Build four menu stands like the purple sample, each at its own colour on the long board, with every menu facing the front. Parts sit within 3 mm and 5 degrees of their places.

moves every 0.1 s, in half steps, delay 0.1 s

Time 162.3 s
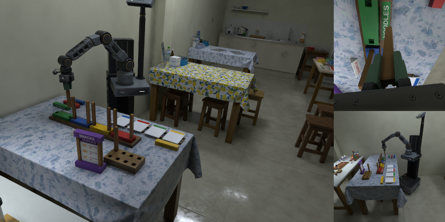C525 R335652643501600500526499596018e384573701

R445514481499526503500
R468512489499518503500
R485506495
R497502497500502500500
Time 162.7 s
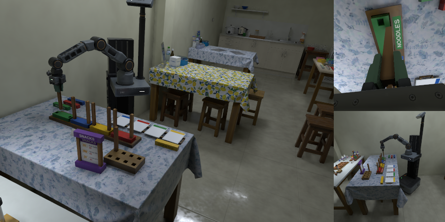C525 R325655640500600500542500591018e379579699

hold
hold
R490498495
R479500491
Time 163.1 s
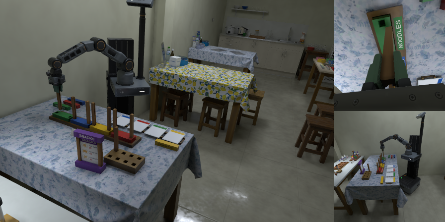C525 R324655639500600500543500590018e379580698

R476506488
R479510489498500501500
R486512493
R492516497
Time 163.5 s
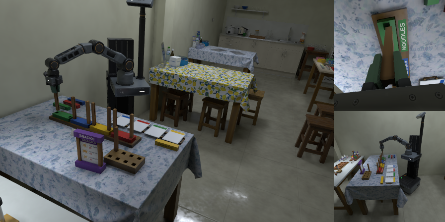C525 R320656637500600500542500591018e376585696

R497518499
R499520498
R500522500
R500526500
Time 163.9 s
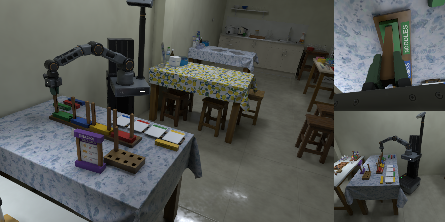C525 R319659637500600499543501591018e375587696

R502526499
R502522499
R502512499
hold
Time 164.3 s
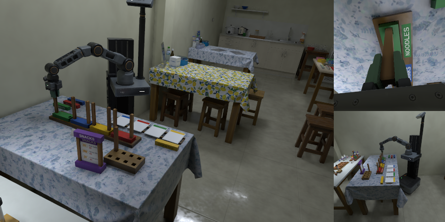C525 R319664637500600499543501590018e375589695

hold
R500502500500500500510
hold
R500500500
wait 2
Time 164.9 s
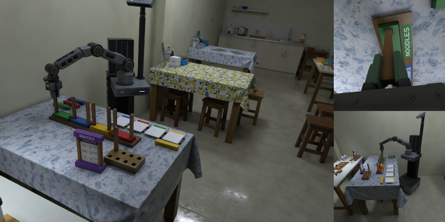C525 R319665637499600500543501590019e375589695

hold
hold
hold
hold
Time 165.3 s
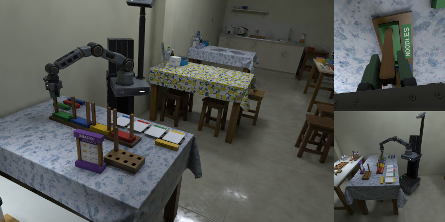C525 R319665637500600500543501590028e375589695

hold
hold
hold
hold
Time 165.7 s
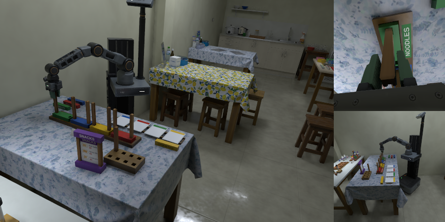C525 R319665637500600500543501590028e375589695

hold
hold
hold
hold
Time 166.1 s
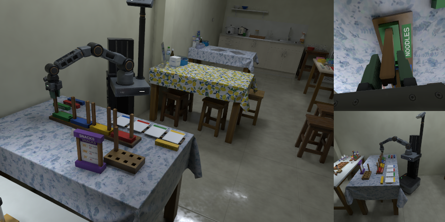C525 R319665637500600499543501590028e375589695

R500484500
R500466500
R500444500
R501432502500500500533
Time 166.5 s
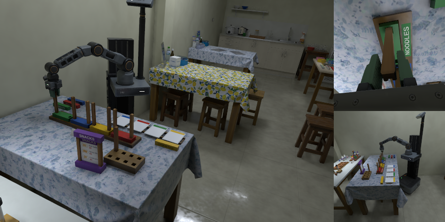C525 R319662637500600499543501590028e375588695

R503434501501494504500
R505446502506486509500
R519456505508478516500
R536462509510472520500
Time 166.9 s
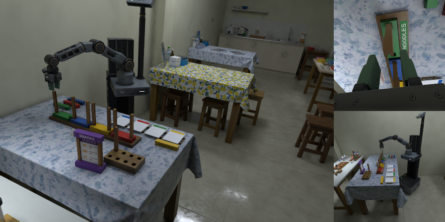C525 R319649637496600501538501592041e378583697

R550472512511470522500
R555486513511468523500
R556498512511468523500
R558502511511470522500
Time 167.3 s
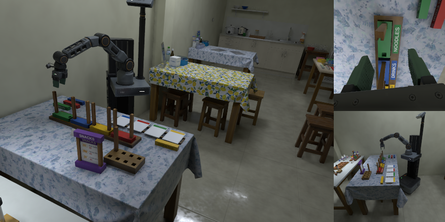C525 R328643639480598506518498598061e388571700

R558508511511470522500
R558512511511468522500
R556514512511468522500
R556514512511470522500
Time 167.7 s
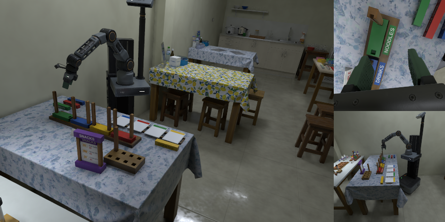C525 R341645642463593506496492600061e398563704

R556516512511470522500
R556516510511470522500
R556518510511470522500
R556518510511470522500
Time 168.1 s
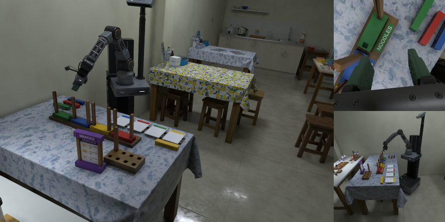C525 R352648645447585503476482595061e406558707

R556518510511470522500
R555520508511470522500
R555522508511470522500
R558522510511468523500
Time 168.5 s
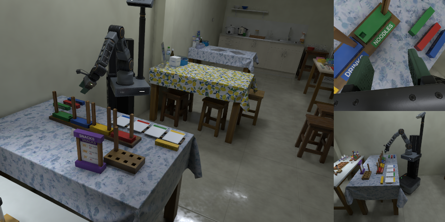C525 R364652647434575496460470587061e413557708

R555522508511468523500
R550520508510472520500
R532514505507482512500
R512504502
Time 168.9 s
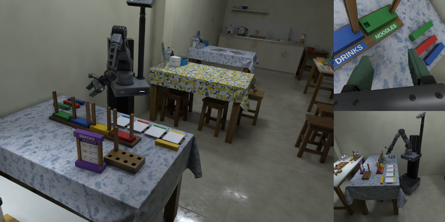C525 R375657649425564486448456573061e419557706

hold
R500500500
R504502500500498500500
R523510504504488509500
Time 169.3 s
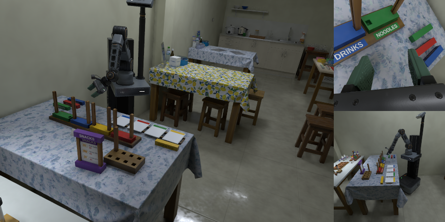C525 R377657649424563484447454571061e419557705

R543518507507476519500
R557522508511470522500
R557524508511468522500
R557524508511468522500
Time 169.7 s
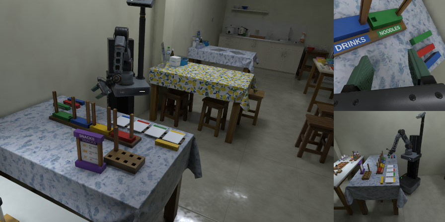C525 R385660650421556476443445561061e424559703

R559524507511470522500
R559524507511470522500
R557524508511468522500
R558526510511468522500
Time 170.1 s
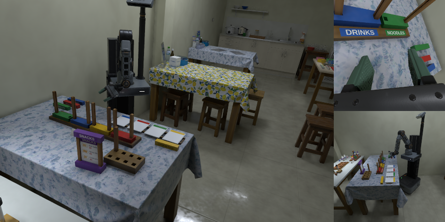C525 R397665652419545462441431543061e432563698

R559526507511470522500
R559526507511470522500
R559526507511468522500
R558526510511468522500
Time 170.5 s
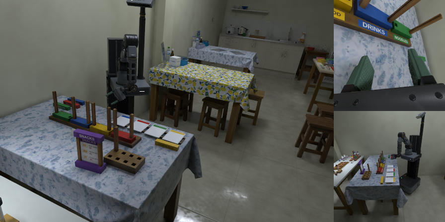C525 R409670653423536447446419524061e442569693

R559526509509468522500
R559526507509470522500
R559528507511470523500
R559528507511470523500
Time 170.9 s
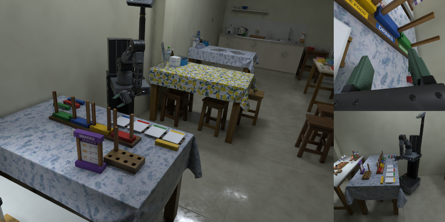C525 R421676655432528433456410507061e454578691

R559528509511468522500
R559530509511468522500
R558532510511470522500
R552532507510472520500
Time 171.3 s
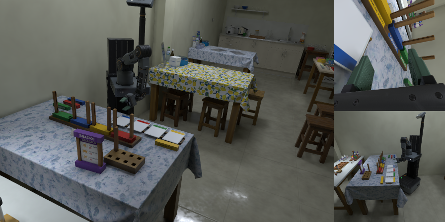C525 R434682657444524421472404491061e466586691

R548532507509472518500
R532526505508480514500
R518520502506488509500
R506510500501494504500
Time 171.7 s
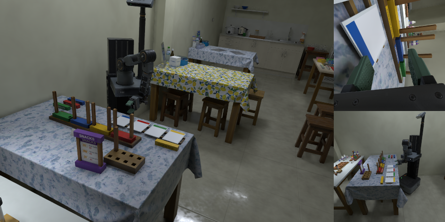C525 R443688658456522413488403481061e473594693

hold
hold
hold
hold
R502510499
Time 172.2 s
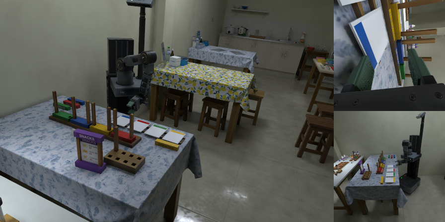C525 R444690658458522412490403480061e474595693

R503522497
R502528493
R498528490503500501500
R495520487
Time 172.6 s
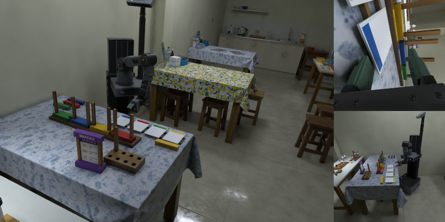C525 R445695657458523412490403480061e475600691

R493512481
R492506480
R489502477
R489500478
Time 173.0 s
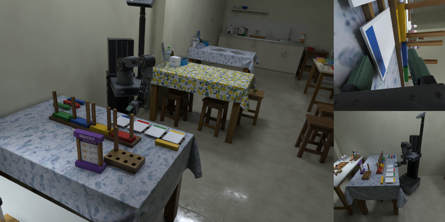C525 R443696653458523412490403479061e472602688

R489500478500500500460
R495500487500500500460
R498500494500500500460
hold
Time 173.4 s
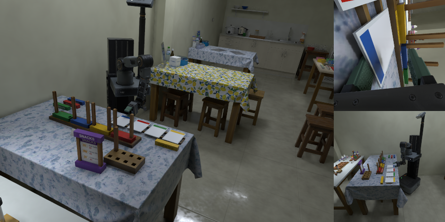C525 R441696650458523412490403479059e469601685

R500500500500500500460
R500500500500500500460
R500500500500500500463
hold
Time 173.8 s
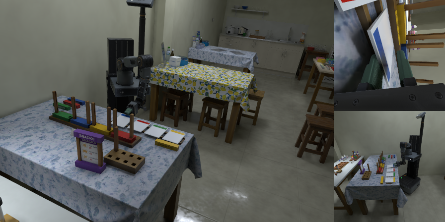C525 R441696650458523412490403479021e469601685

hold
hold
hold
R500484500
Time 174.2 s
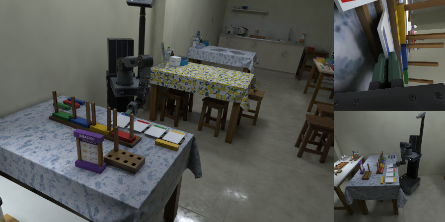C525 R441696650458523412490403479003e469601685

R500464500
R499436498509500494500
R497416499518500491500
R495400498523500489500
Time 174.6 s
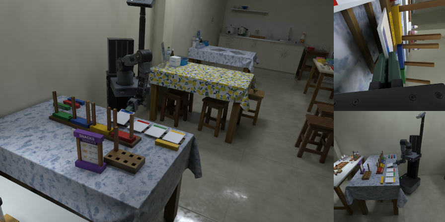C525 R442687650459528413488404475003e466593688

R491394495525500488500
R487390490527500487500
R481392490525500488500
R475392486527502487500
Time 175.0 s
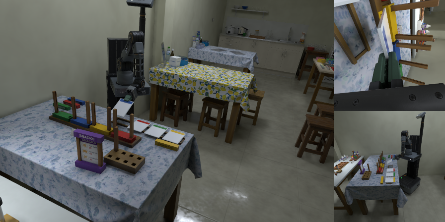C525 R439663649463550422479413455003e444558710

R469394482527502487500
R463400478525500488500
R461410477526500490500
R458422476524500490500
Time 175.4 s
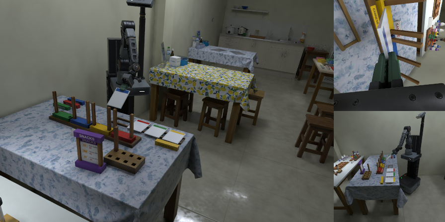C525 R432645645467566432472425441003e430549728

R458432476520498490500
R454442475520498490500
R449446473520500492500
R439448466522500491500
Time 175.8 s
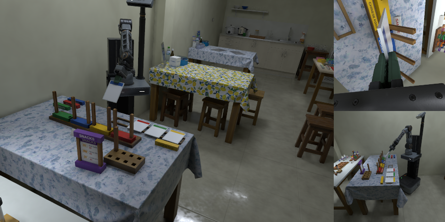C525 R423631640473578443466437430003e425547738

R428448460526500490500
R418454455527500487500
R412460451529498486500
R409468450529498486500
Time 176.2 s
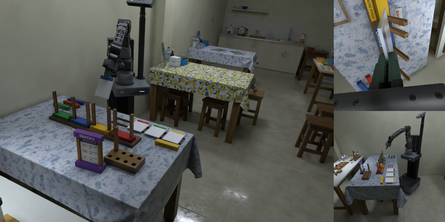C525 R408620631480589459462454420003e423547733

R407472449527500487500
R406474447527500487500
R407476449527500487500
R409482450525500488500
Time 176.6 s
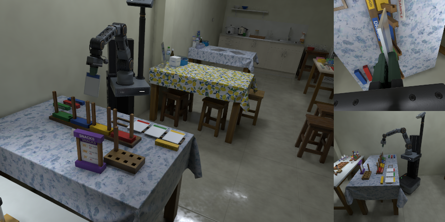C525 R386614619491598481458479412003e413556709

R414488450524500490500
R427498458520500492500
R440508468517500493500
R462518481513500495500
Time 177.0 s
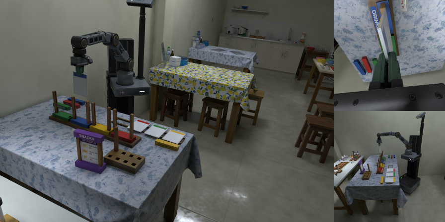C525 R372613611498600495458495410003e404568694

R481520490507500497500
R494512496504502499500
R500504500
R500500500500500500500
